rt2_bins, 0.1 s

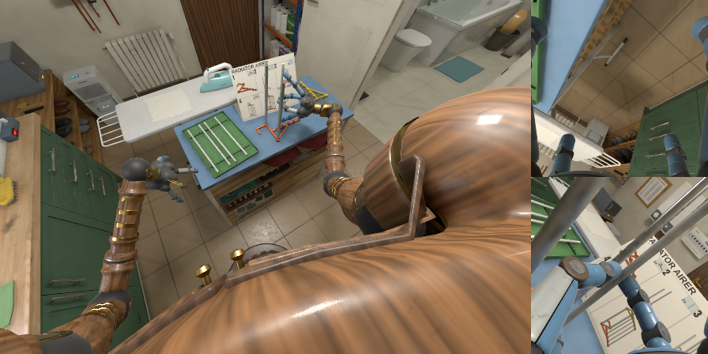R 791 -434 224, 67 74 0, 74 -67 0, 2, tips 0 -10 177, 140 0 162, 0 11 177, -140 0 162. L 641 210 100, 38 -7 -92, -92 2 -38, 195, tips 0 110 179, 110 0 179, 0 -110 179, -110 0 179. Base. Camera 95 -28 854, 43 -20 -88, -42 -91 0

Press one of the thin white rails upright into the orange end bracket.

0 128 128 127 128 128 128 255 128 128 128 128 128 128 128 128 128 128 128 128 128 128 128 128 128 128 0 128 128 128 128 128 128 128 128 128 128 128 128 128 128 128
